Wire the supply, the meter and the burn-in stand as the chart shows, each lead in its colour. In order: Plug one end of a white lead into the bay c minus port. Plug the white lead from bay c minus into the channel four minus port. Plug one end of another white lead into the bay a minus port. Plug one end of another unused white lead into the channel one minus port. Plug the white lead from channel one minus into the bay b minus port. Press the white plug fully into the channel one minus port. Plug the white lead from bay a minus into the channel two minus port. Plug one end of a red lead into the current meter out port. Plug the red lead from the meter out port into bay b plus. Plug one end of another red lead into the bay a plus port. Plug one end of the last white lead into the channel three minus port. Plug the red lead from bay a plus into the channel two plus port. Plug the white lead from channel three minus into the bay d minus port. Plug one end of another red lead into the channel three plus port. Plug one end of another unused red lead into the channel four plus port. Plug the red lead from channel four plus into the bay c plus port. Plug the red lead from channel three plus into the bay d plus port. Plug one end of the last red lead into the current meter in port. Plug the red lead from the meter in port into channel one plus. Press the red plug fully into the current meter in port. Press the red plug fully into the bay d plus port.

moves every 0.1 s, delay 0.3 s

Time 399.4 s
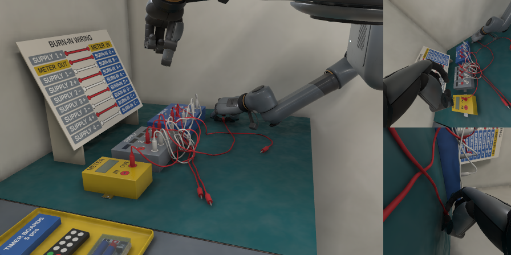C520 R535605553497570572403480516000t517534608i525557610m506544575r487540566e642541527 L490530427485599505522508403007t517470608i525437609m506456575r487460566e532492318

R500496499t501506497m500500497r500500497
Rm500500497r500500497
Rm500500497r500500497
R500499500t502507497i500494497m500500497r500500497
R499495498499500500500t502509496i499492495m500500497r500500497
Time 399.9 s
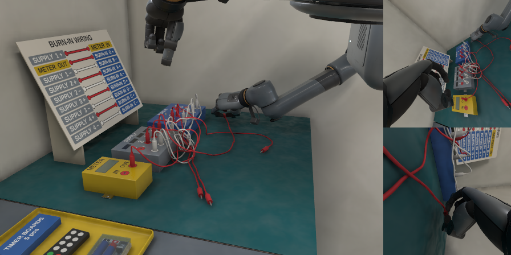C520 R536601553498570572403480516000t517534607i525557609m506544571r487540563e643539528 L490530427485599505521508403007t517470608i525437609m506456575r487460566e532491318

R497489496497500500500m500500497
R494480492494501500500t502511495i499490495m500500497r500501498
R492472490490502500500m500500497
R489467489486503501500
R488466489483504501500m500501498r500501499e493490511
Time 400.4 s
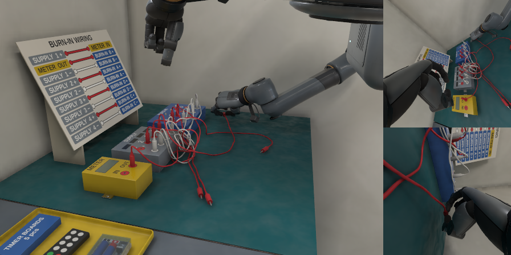C520 R535598552498572569403481517000t517534607i525557609m506544566r487540559e643538529 L490530427485599505521508403007t517470608i525437609m506456575r487460566e532491318

R487470491482504501500e491490511
R487474493481503502500e491492509
R488479495481503502500
R488481496481503502500
R488483498481503503500
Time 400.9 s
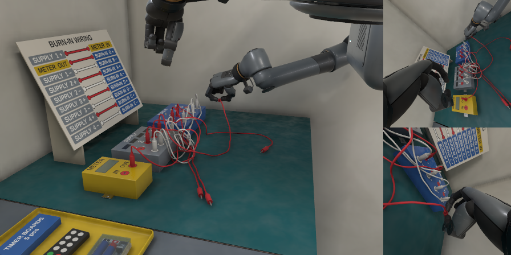C520 R528582546500589546405485528000t516535607i525556609m506545563r487542557e640533533 L490530427485599505521508403007t517470608i525437609m506456575r487460566e532491318

R488485498481503503500
R488487499481502503500
R488489499481501503500
R487490499481500503500
R488491499481500503500
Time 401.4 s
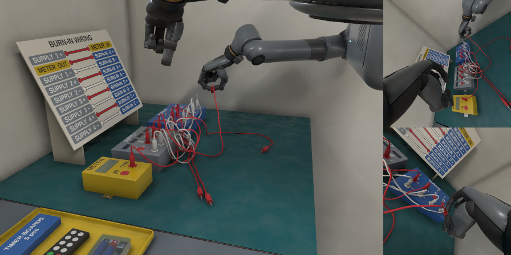C520 R522573543497599512407493537000t516535607i525556609m506545563r487542557e635532536 L490530427485599505521508403007t517470608i525437609m506456575r487460566e532492318

R488493500481499503500
R488495500481497503500
R488495500482495502500
R488496500482494502500
R486497502482494502500
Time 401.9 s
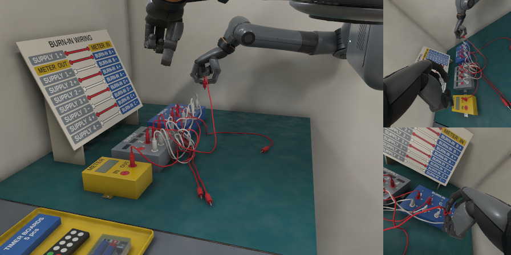C520 R515569542492597477407502537000t516535607i525556609m506545563r487542557e630532537 L490530427485599505521508403007t517470608i525437609m506456575r487460566e532492318

R484499504482494502500
R479503506483494501500
R475509507484494501500
R475517508487496501500t504513494i499488493r500501500
R479525508491498500500t504515493i499486491
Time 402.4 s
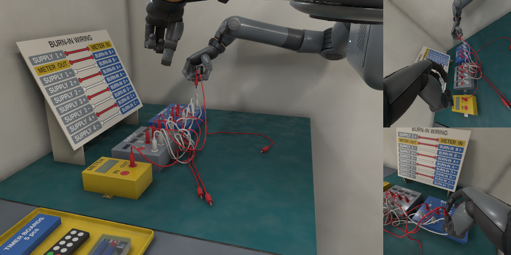C520 R507568542494583445404509525000t516535607i525556609m506545563r487542557e617534538 L490530427485599505521508403007t517470608i525437609m506456575r487460566e532492318

R488527507495499500500t505517491i499484489
R495525505498500500500t505519489i499482487
R499519503t505521487i498480485
R500511502t505522486
R500505501t505520488i498481486r500500499
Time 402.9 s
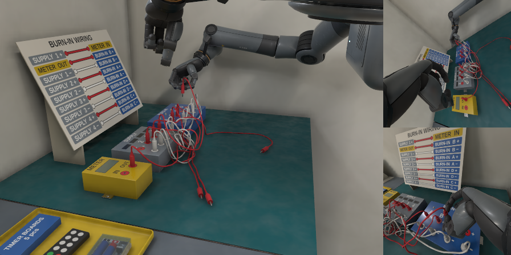C520 R497579544498572430402513516000t516535608i525556610m506545563r486543557e601536534 L489530427485599505522508403007t517470608i525437609m506456575r487460566e532492318

R500502500t505516491i499484489
Rt504512494i499488493m500501499r500501498
Rt504510495i499490494m500500499r500501499
hold
Rm500500501r500500501
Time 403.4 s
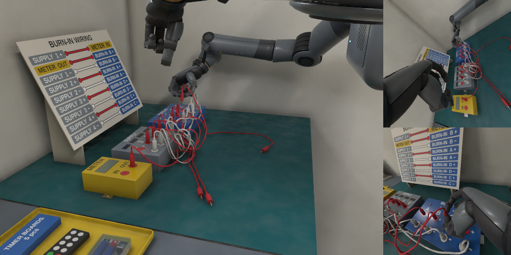C520 R496583545497572431402513517000t516535608i525556610m506545563r486543556e600537534 L490530427485599505521508403007t517470608i525437609m506456575r487460566e532492318

hold
R500501500
R500504501501501500500
R500507501503501499500
R501508501503500499500
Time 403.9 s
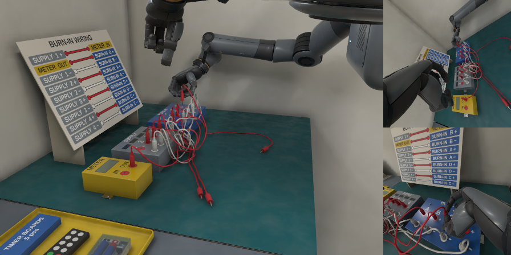C520 R496583545497572431402513517000t517535608i525556610m506545563r486544556e600537534 L490530427485599505521508403007t517470608i525437609m506456575r487460566e532492318

R500508500502500499500t502510495i499491494r500499500
R500508500502500500500
R500508501502500500500
R500507501i499491495
R500505500
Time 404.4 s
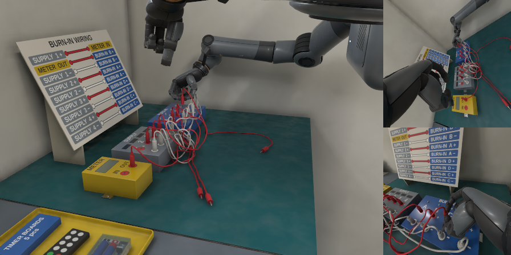C520 R496587545498575433403513518000t517535608i525556609m506546563r486543556e600538533 L490530427485599505521508403007t517470608i525437609m506456575r487460566e532492318

R500504500
R500504500
R500505500
R500505500
Rt503511494i499489493
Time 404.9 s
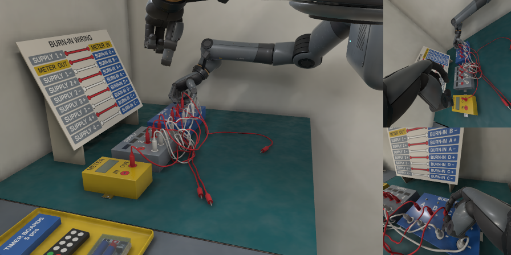C520 R497590546498576434403513518000t517535608i525556610m506546563r486543556e599538532 L490530427485599505521508403007t517470608i525437609m506456575r487460566e532492318

Rt503513493i499488492
R500504500t503515492i499486491
Rt504517491i499485490
R500505499t504519489i499483488
Rt504520489i499482488
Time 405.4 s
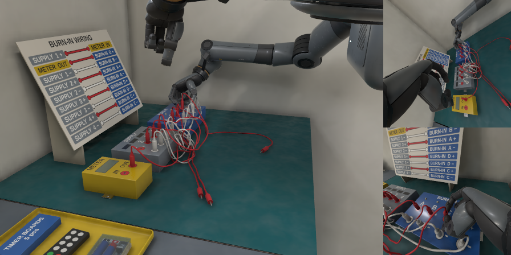C520 R496591546498576435403513518000t517535608i525556609m506546563r486543556e599538532 L490530427485599505521508403007t517470608i525437609m506456575r487460566e532492318

hold
hold
R501504498505500499500t505523486i499480485
R501504497508500499500i499479484
R501505498506500500500
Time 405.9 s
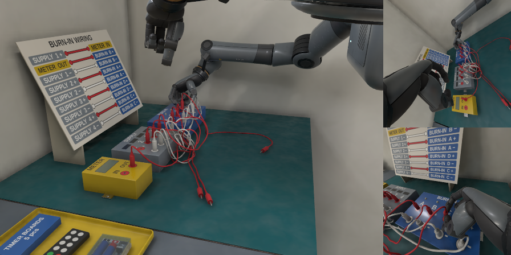C520 R496591546498576435403513518000t517535608i525556609m506546563r486543556e599538532 L490530427485599505521508403007t517470608i525437609m506456575r487460566e532492318

R500506499
R500505500t505523485
R500506500
R500507500
hold
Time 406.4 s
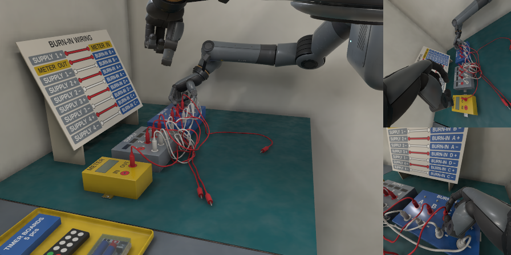C520 R496592545497581441403511519000t517535608i525556609m506546563r486543556e601539532 L490530427485599505521508403007t517470608i525437609m506456575r487460566e532492318

R500507500
hold
hold
R501502500504500499500t502513494i499488493
R501497499508500499500t500500501i500499500
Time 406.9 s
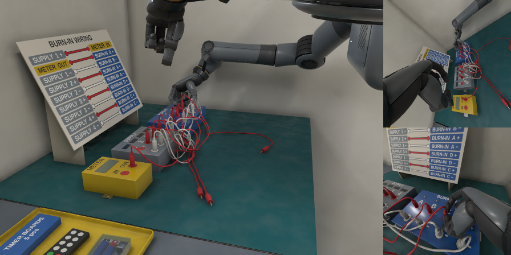C520 R496592545497581441402511519000t517535607i525557609m506546563r486543556e601539532 L490530427485599505521508403007t517470608i525437609m506456575r487460566e532492318

R501493498513500500500t500499500i500501500
R501489498517500501500t500498500i500502500
R501488497519500501500t500497499i500503500
R500489496519500500500
R500492497519500500500t500499500i500502500m500499504r500499504
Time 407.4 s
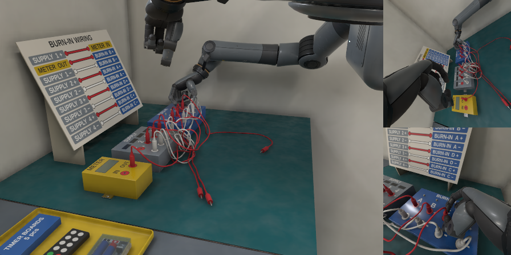C520 R497590546497588453403508521001t517534608i525557610m506546563r486543556e607539534 L489530427485599505522508403007t517470608i525437609m506456575r487460566e532492318

R499495497518500500500m500500506r500499505
R500498498518500500500m500500506r500500506
R500499498516500500500m500500506r500499505
R500500499511500500500m500499505r500499505
R500500499m500499504
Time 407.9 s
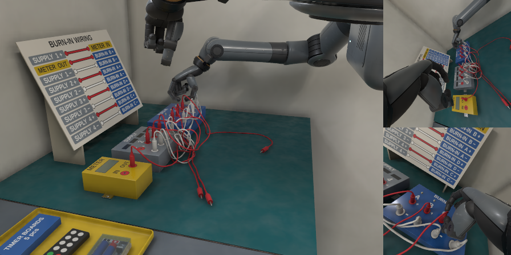C520 R497586545497599486402500522004t517532608i525560610m506545568r487542560e611538535 L490530427485599505521508403007t517470608i525437609m506456575r487460566e532492318

R500500500501500500500r500499502
hold
Rm500500501
hold
Rt501503500i500496500
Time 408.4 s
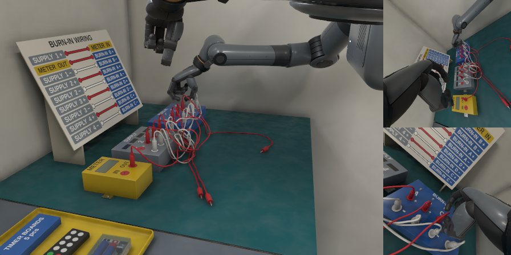C520 R496586545496600500402496522004t517532608i525560610m506544575r487540566e612539534 L490530427485599505521508403007t517470608i525437609m506456575r487460566e532492318

Rt501503499i500497498
R501501499t502510496i499490495m500500498r500500498
R501502499t500503500i500499500m500499500r500500501
R500504499t501505498i500495498m500500499r500500499
R500506500t501508496i499492496m500500497r500500497
R500508500t501507497m500500497r500500497
R501511501t501506498i500493497m500500497r500500497
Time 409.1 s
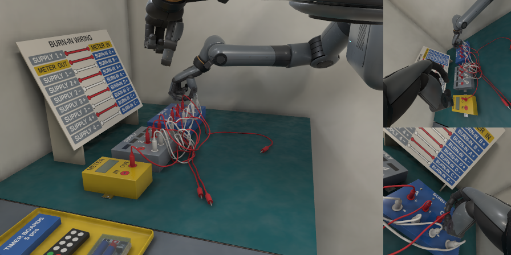C520 R497586545496600500402496522000t518537606i525555608m506543574r487540566e612539534 L490530427485599505521508403007t517470608i525437609m506456575r487460566e532492318

R501513501t501505498i500494497m500500497r500500497
R501515501i500494498m500500497
R502515501t501504499i500495498m500500497r500500497
R502517502m500500497
R502519502t501506499i499493497m500500497r500501498
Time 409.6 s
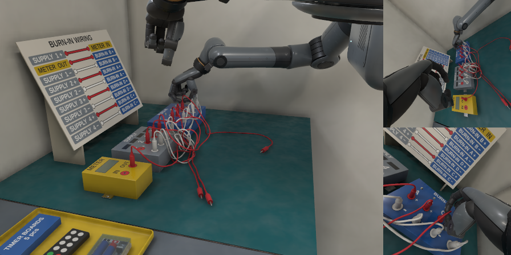C520 R496588545495600500402496522000t517536606i525555608m506544569r487540561e612540533 L490530427485599505521508403007t517470608i525437609m506456575r487460566e532492318

R502520502t501508498i499492496m500500497r500501498
R503522502t502510497i499490495m500501498
R503523502t502512496i499488494m500501498r500501499
R502520501t503514495i499486493
Rt503515495i499485492r500501499
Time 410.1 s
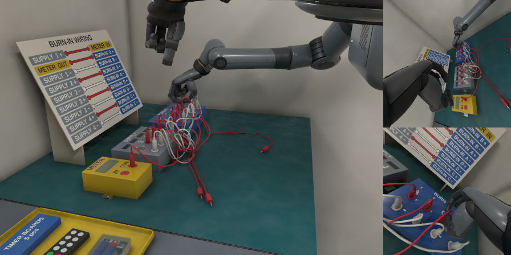C520 R496588545494600500403494522000t517536605i525556607m506544565r487541558e611540533 L490530426485599505521509403007t517470608i525437609m506456575r487460566e532492318

Rr500501499
hold
hold
R503516501t503513496i499487493m500500501r500500501
R502511501t502505500i500496498m500499505r500499504
R502508501t501496503i501505502m500499509r500497507
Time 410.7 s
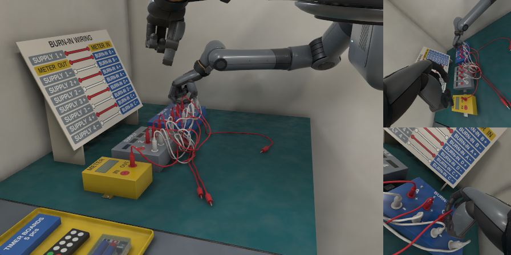C520 R496589545494600500403494522000t517536605i525556607m506545563r486543556e611540533 L490530426485599505521509403007t517470608i525437609m506456575r487460566e532492318

R502505501t501492503i501509502m500501508r500499506
R501502501t501491504i501510503m500500506r500500506
R501498502t500490504i501509503m500500504r500500504
R500491504t500492503i501509504
R499484506i501509504m500500501
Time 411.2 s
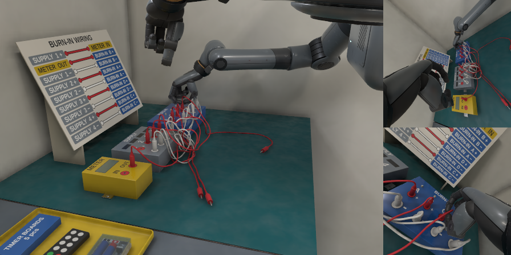C520 R497590546496600500402496522000t517535606i525557606m506544572r487541563e612540533 L490530427485599505521508403007t517470608i525437609m506456575r487460566e532492318

R498475508501498501500t501496501i501508503
R498467509502496502500t500502499
R504477501501492500500t500503499i500498499
R506480497500487500500t500504499i500496499
R508484494500484500500t500502499i500496498
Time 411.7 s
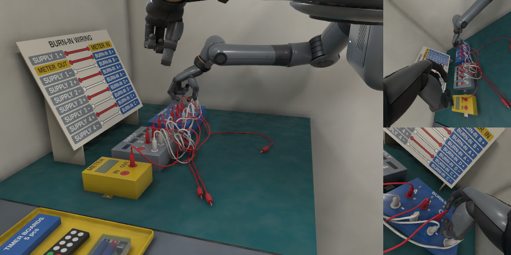C520 R497582548496600500402496519014t517526609i526567611m506544575r487540566e613536536 L490530427485599505522508403007t517470608i525437609m506456575r487460566e532491318

R509488491501482500500
R509491490501481500500
R509493490501481500500i500499500
R509494489501480500500
R510495489501480501500
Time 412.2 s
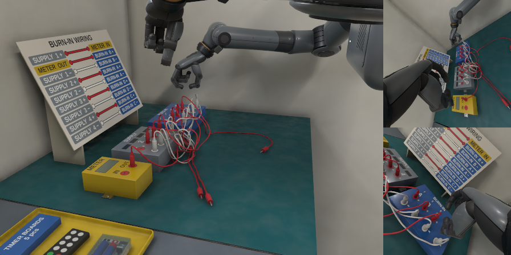C520 R501573545496600501400496492008t517529608i525564609m506544575r487540566e616529541 L490530427485599505521508403007t517470608i525437609m506456575r487460566e532492318

R510495489501481501500
R511497489501481500500
R511498489502481500500
R510499489502481501500
R511499488501481501500
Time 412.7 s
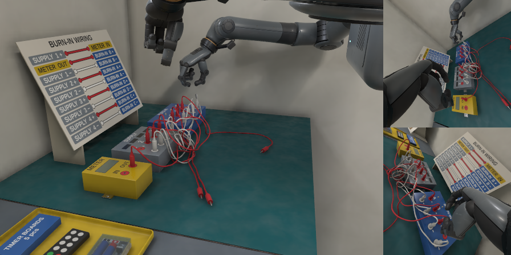C520 R506571540494600501410495457007t517530607i525563609m506544575r487540566e618525543 L490530427485599505521508403007t517470608i525437609m506456575r487460566e532492318

R512500488501481501500
R512501488501481502500
R512501488501481502500
R512501487501481502500
R512501487501481503500
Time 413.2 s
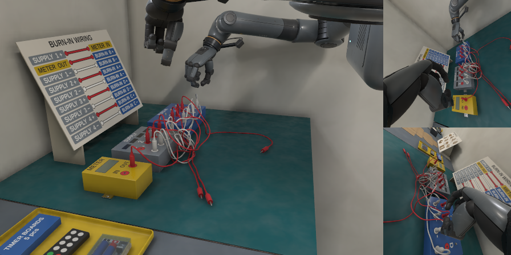C520 R512570534491600502431495428007t517529607i525563609m506544575r487540566e619524543 L490530427485599505521508403007t517470608i525437609m506456575r487460566e532492318

R513502487501481503500
R514503487501482503500
R514504486501482503500e503498501
R515504485501481504500
R515503485500481504500
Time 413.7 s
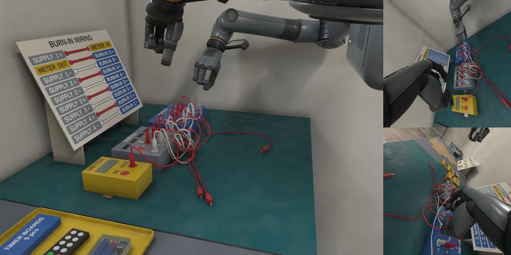C520 R519571527485599500461494408007t517529607i525563609m506544575r487540566e620525543 L490530427485599505521508403007t517470608i525437609m506456575r487460566e532492318

R516503485499481504500
R516504484499482505500
R517504483499482505500
R518504483498482506500
R519505483497482506500
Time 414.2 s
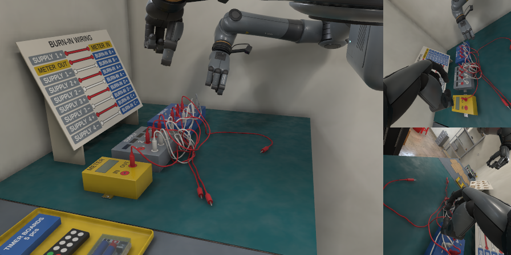C520 R527572518478597493495492400007t517529607i525563609m506544575r487540566e623525542 L490530427485599505521508403007t517470608i525437609m506456575r487460566e532492318

R519506482497483507500
R520507481496483507500
R522508480495483507500
R523510479494484508500
R523512478493485509500
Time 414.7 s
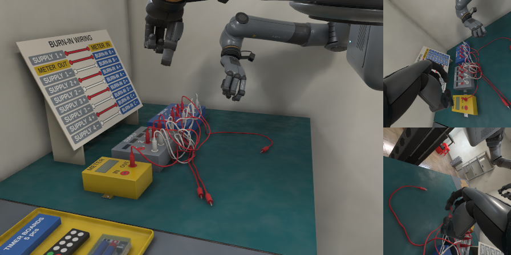C520 R537575508470593480529489405007t517529607i525563609m506544575r487540566e628527540 L490530427485599505521508403007t517470608i525437609m506456575r487460566e532492318

R525513477492486509500e517506492
R526516476490487509500e519506490
R526519477489489509500
R524521479489491509500
R520520482491494508500
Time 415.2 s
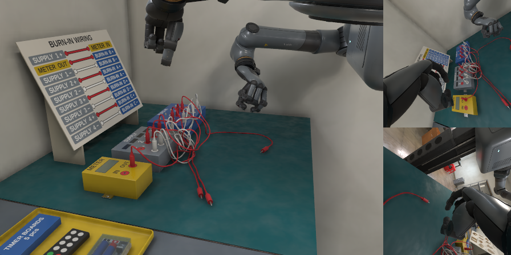C520 R549580496463584459556485419007t517529607i525563609m506544575r487540566e637531536 L490530427485599505521508403007t517470608i525437609m506456575r487460566e532492318

R513516488494496505500
R507511494497498502500
R502507498
hold
R500500500500500500500
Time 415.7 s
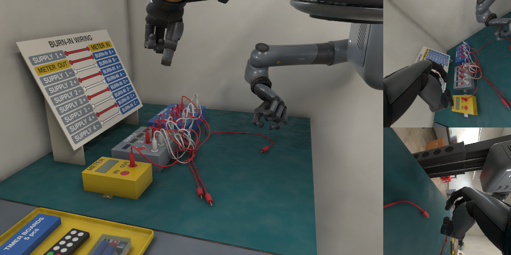C520 R559589485459570442568482429007t517529607i525563609m506544575r487540566e644536530 L490530427485599505521508403007t517470608i525437609m506456575r487460566e532491318

hold
hold
hold
R500508499
R499517498
R499525497499500500500
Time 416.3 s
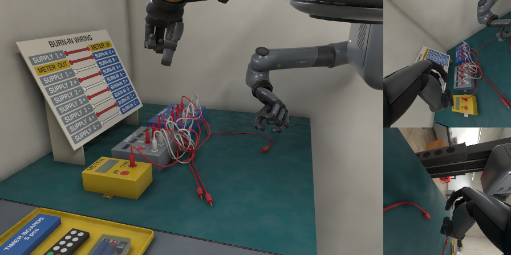C520 R560590485459570441569481430007t517529607i525563609m506544575r487540566e644536530 L490530427485599505521508403007t517470608i525437609m506456575r487460566e532491318

R499528497
R500524498
R500517500500500499500
R500510501
R500506500
